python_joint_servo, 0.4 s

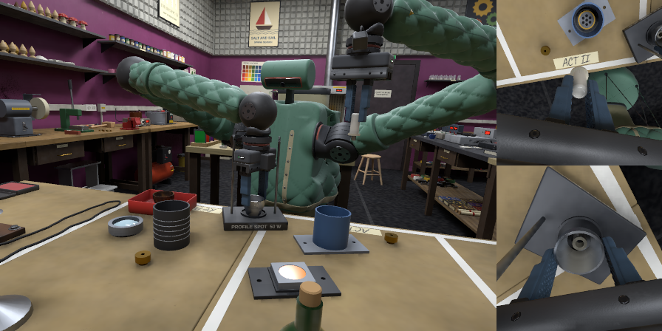R joints 114 15 -104 104 -69 78 5, 652 146 63, 0 0 -100, -98 18 0, 55. L joints 144 61 -118 113 120 -99 38, 616 356 271, 0 0 -100, -18 -98 0, 16. Torso joints 459. Base. Camera 1277 449 280, -87 -45 -19, -47 88 4
right.servo_j([1.992, 0.254, -1.810, 1.814, -1.203, 1.356, 0.081])
right.gripper.move(0.055)
left.servo_j([2.516, 1.057, -2.064, 1.972, 2.096, -1.730, 0.663])
left.gripper.move(0.016)
torso.move(0.459)
base.move(0.000, 0.000, 0.000)

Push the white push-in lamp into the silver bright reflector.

right.servo_j([1.991, 0.255, -1.810, 1.816, -1.203, 1.357, 0.080])
right.gripper.move(0.072)
left.gripper.move(0.000)
